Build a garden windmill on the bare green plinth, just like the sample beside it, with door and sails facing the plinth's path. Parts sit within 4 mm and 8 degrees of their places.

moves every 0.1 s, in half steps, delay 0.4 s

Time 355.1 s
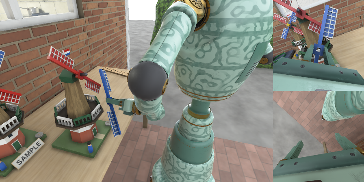C531 R627631509500600500426500433110e679569458 L467600399410505544539552576033e506541332

hold
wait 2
L501500498
hold
hold
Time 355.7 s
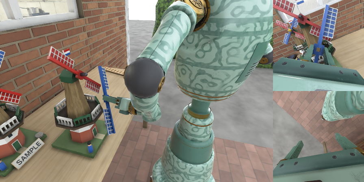C531 R627631509500600500426500433110e679569458 L465597399411500545538555574033e503540332

hold
R500496500e504494506 L500494500
R500482500e515476518 L500482500e511486493
R500466500e521458524 L500466500e523472489
R502454501e524448529 L503454499e528462486
R502448501e525444532 L503446499e526456486
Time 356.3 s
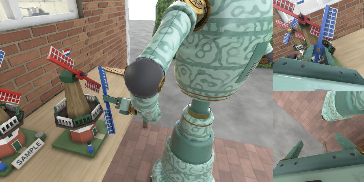C531 R627631509500600500426500433110e679569458 L465597399411500545538555574033e504540332

R500450500e522446529 L500452500e525460487
R500456500e520446528 L500456500e529466489
R500464500e519446532 L500462500e534472488
R500474500e516448533 L500474500e539480492
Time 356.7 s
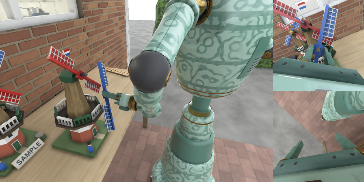C531 R627624509500600500426500433110e683561463 L465590399411500545537555574033e507534330

R500488500e513468530 Le534496494
Re508488515
hold
hold
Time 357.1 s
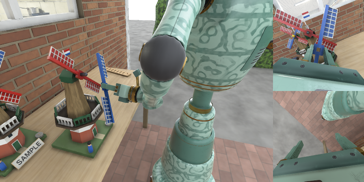C531 R627615509500600500426500433110e687550470 L465581399411500545537555575033e513526327

L501498498
L500494500499502502500
L492488499500504506500
L481478500499508510500
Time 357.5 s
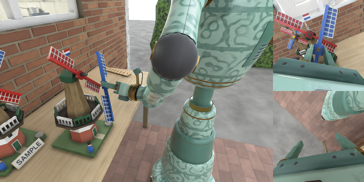C531 R627613509500600500426500433110e689545474 L465580399411500545538555574033e518525327

L471464499496512518500
L462456500494516523500
L458454501494516525500
L459460503496514526500
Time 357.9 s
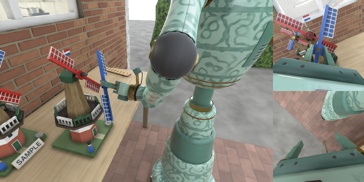C531 R627613509500600500426500433110e689545474 L464578399411498546538556574033e517524327

L467474504497510520500
L475488504498506512500
hold
L497498501
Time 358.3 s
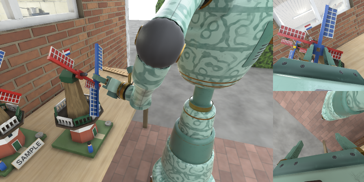C531 R627613509500600500426500433110e689545474 L457570399418487556536564567033e509518327

hold
hold
L500500500
L496500501
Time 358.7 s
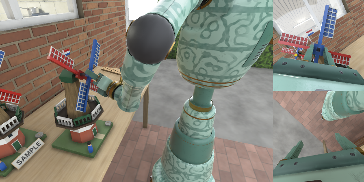C531 R627613509500600500426500433110e689545474 L451567400423480561533569564033e506517329

L493502502
L492502504
L491500503
L491500503
L491502503
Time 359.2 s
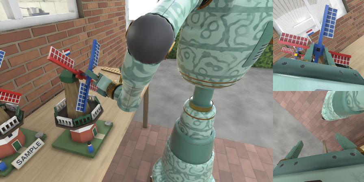C531 R627613509500600500426500433110e689545474 L451567400423480561533569564033e506517329

L493502502
L493500502
hold
hold
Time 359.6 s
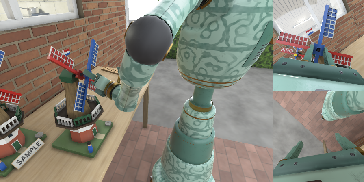C531 R627613509500600500426500433110e689545474 L449567400423480561533569564033e505518329

hold
L500500500
L496500501
L492500504
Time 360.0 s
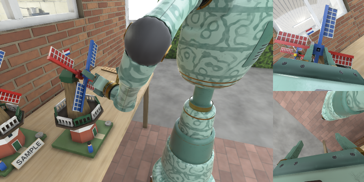C531 R627613509500600500426500433110e689545474 L447567401423480561533569564033e505518330

L491500503
L491502503
L491502503
L491500501
L491500501
L491500503
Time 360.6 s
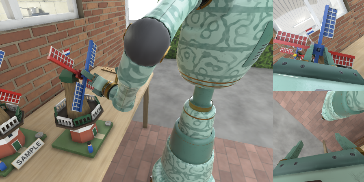C531 R627613509500600500426500433110e689545474 L446568401423480561533569564033e504519330

L491500503
L491502503
L492502504
L493500502
